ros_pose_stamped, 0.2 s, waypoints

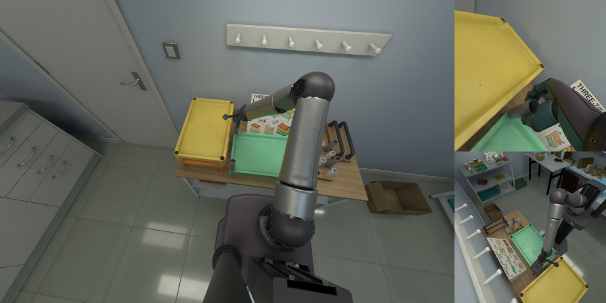R 630 188 204, 0 -1 -100, 95 31 0, 25, tips 15 24 124, 24 63 125, 6 65 125, -10 43 56, -21 40 52. Base. Camera 8 164 958, 48 7 -88, 14 -99 0
pose: {position: {x: 0.6305, y: 0.1881, z: 0.2037}, orientation: {x: 0.585, y: 0.811, z: -0.004, w: 0.002}}
gripper: {position: 0.0250}
thumb: {thumb_x: 0.0154, thumb_y: 0.0241, thumb_z: 0.1244}
index: {index_x: 0.0237, index_y: 0.0634, index_z: 0.1254}
middle: {middle_x: 0.0056, middle_y: 0.0646, middle_z: 0.1248}
ring: {ring_x: -0.0104, ring_y: 0.0431, ring_z: 0.0562}
little: {little_x: -0.0211, little_y: 0.0402, little_z: 0.0523}
base: {forward: 0.0000, left: 0.0000, turn_left: 0.000}

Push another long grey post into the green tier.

pose: {position: {x: 0.6299, y: 0.1878, z: 0.1895}, orientation: {x: 0.586, y: 0.811, z: -0.004, w: 0.002}}
gripper: {position: 0.0098}
thumb: {thumb_x: 0.0173, thumb_y: 0.0422, thumb_z: 0.1194}
index: {index_x: 0.0231, index_y: 0.0547, index_z: 0.1226}
middle: {middle_x: 0.0055, middle_y: 0.0561, middle_z: 0.1213}
ring: {ring_x: -0.0106, ring_y: 0.0433, ring_z: 0.0556}
little: {little_x: -0.0204, little_y: 0.0401, little_z: 0.0527}
